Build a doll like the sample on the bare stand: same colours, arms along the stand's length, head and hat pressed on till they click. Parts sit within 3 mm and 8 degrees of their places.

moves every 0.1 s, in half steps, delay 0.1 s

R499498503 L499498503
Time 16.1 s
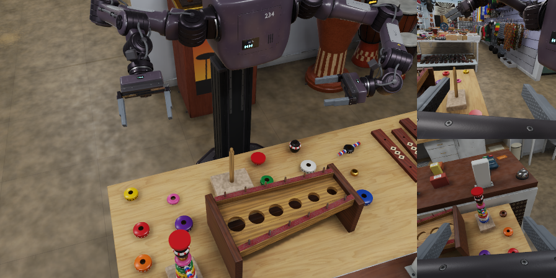C544 R451669444514550414401505487110e404650566 L580697504400507496497504600110e655681589

B497500494
B491499480
R499498506 B483498462
B476498448
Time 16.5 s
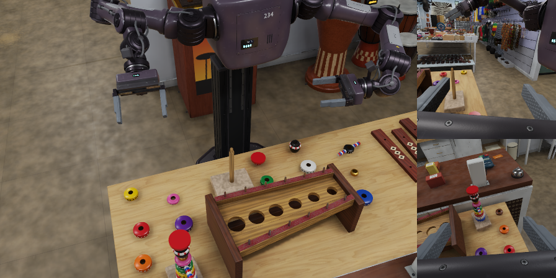C544 R445669448510550414401505491110e403650571 L576697503400507501501504600110e655681587

B472498441
B472498442
B476498450
B483498464
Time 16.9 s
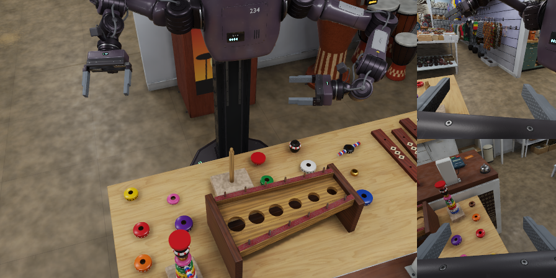C544 R415669477495550413400505508110e397650603 L553696508402507518518505598110e647681576

B492499482
hold
hold
L503500501
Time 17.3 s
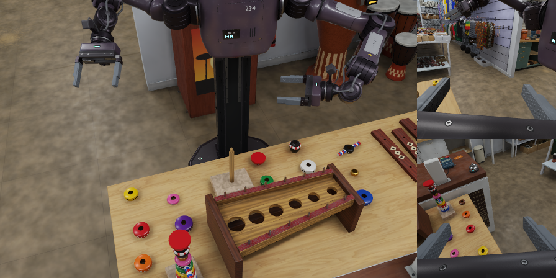C544 R409669484491550414401505513110e395650615 L548697509403507523523504597110e643681571

hold
hold
hold
hold
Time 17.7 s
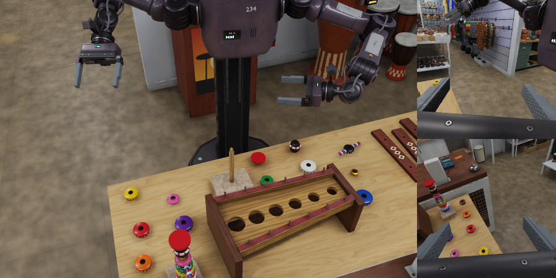C544 R409669484491550414401505513110e395650615 L548696509403507523523504597110e644681571

hold
L519506485505488494500
L537514470511476488500
L547518463513470487500
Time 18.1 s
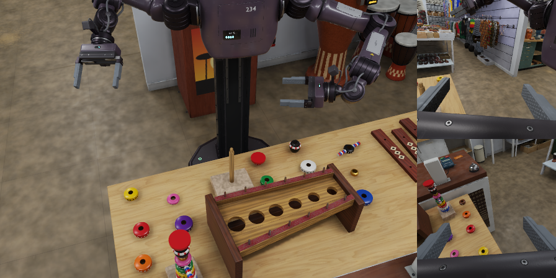C544 R409669484491550414401505513110e395650615 L551698506402510517517501599110e644681573

L549520459514468485500
L548522457514468485500
L548522457514468485465
L548522457513468484500
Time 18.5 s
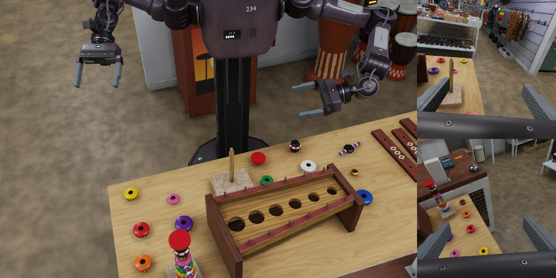C544 R409669484491550414401505513110e395650615 L562703497402520495492489599110e647679579

L548524460513468484500
L548526460514468485500
L549526459514468485500
L549528459513468484500
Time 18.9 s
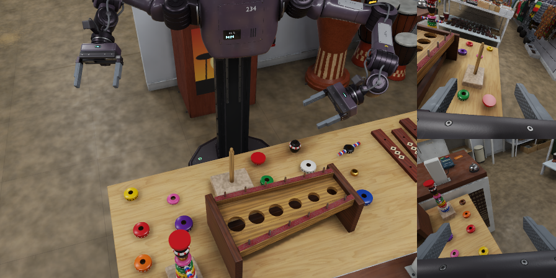C544 R409669484491550414401505513110e395650615 L572708487409533474467481593080e648677583

L548528460513468484500
L547530463514468485500
L547532463516468484500
L549532462515468483500
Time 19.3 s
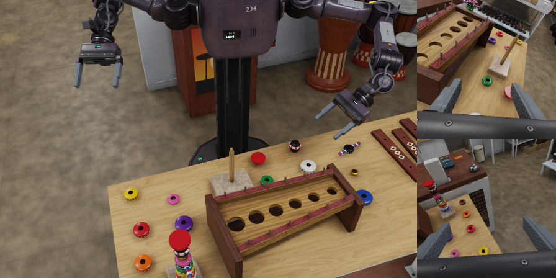C544 R409669484491550414401505513110e395650615 L583715478422547458444477579075e648676584

L547532463513468484500
L546534464513468484500
L546536464514468485500
L546538464514468485500
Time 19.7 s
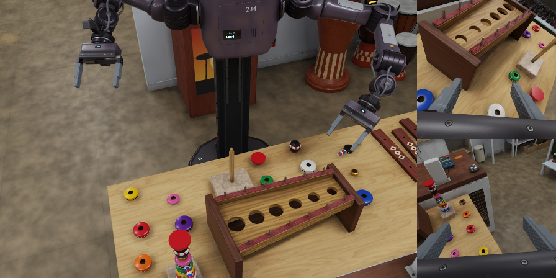C544 R409669484491550414401505513110e395650615 L594723469440560447423477560075e648677582

L545540467513468484500
L543542468515470483500
L542542469515470483500
L539544471513468484500
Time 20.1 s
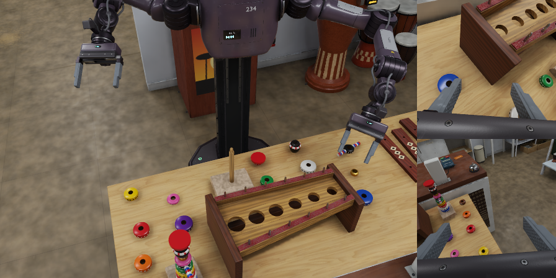C544 R409669484491550414401505513110e395650615 L603732461461572443409481538075e646679576

L537546472514468485500
L535548474514468485500
L532552476513468484500
L527554479513468484500
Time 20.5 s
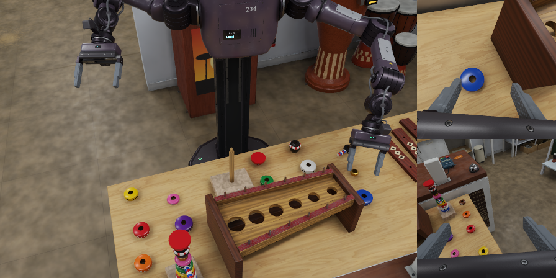C544 R409669484491550414401505513110e395650615 L612743455484582445401489513075e641682567

L522554483513470484500
L514552485511476488500
L509544489507484493500
L507524495
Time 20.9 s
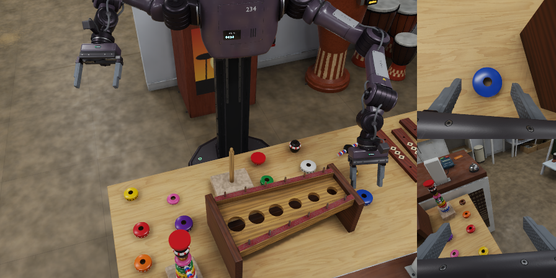C544 R409669484491550414401505513110e395650615 L616755451503587451400499492075e635686557

hold
hold
L499498503
hold
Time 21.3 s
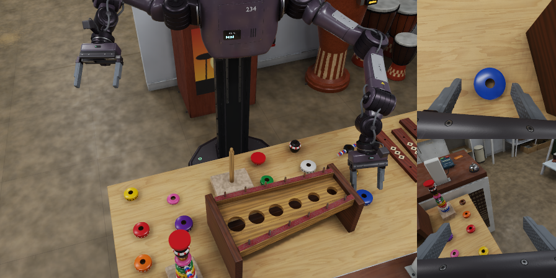C544 R409669484491550414401505513110e395650615 L616757450505588452400500491075e633687556

hold
L496522491
L493540483
L493542486
L497528492
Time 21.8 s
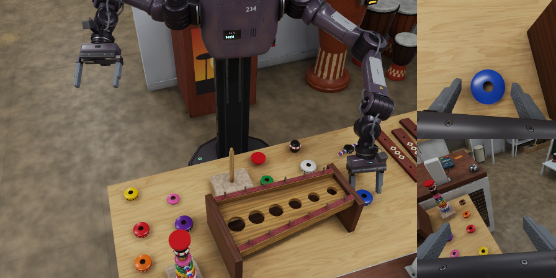C544 R409669484491550414401505513110e395650615 L615762448504588452400500491075e631689553

L499514498
hold
hold
L501498502500500500470
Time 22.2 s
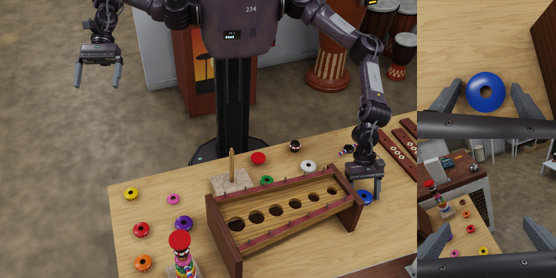C544 R409669484491550414401505513110e395650615 L615766447505588452400500491075e629690552

L501498502
hold
hold
hold
